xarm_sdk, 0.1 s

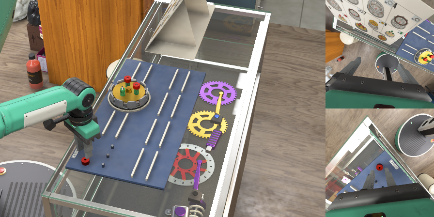R 418 -388 61, 1 0 -100, -68 74 -1, 30. L 560 288 305, 0 0 -100, 0 -100 0, 110. Base. Camera 625 -1501 1170, 1 76 -65, 100 0 2
right.set_servo_cartesian([418.1, -388.4, 61.1, -179.6, 0.1, -137.5])
right.set_gripper_position(231)
left.set_servo_cartesian([559.6, 288.5, 304.7, 180.0, 0.1, 0.1])
left.set_gripper_position(850)
base.move(0.0, 0.0, 0.0)

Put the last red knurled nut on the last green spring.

right.set_servo_cartesian([418.6, -388.0, 56.3, -179.7, 0.1, -137.5])
left.set_servo_cartesian([559.5, 288.3, 304.7, 179.9, 0.2, 0.1])
base.move(-0.1, -0.1, 0.0)
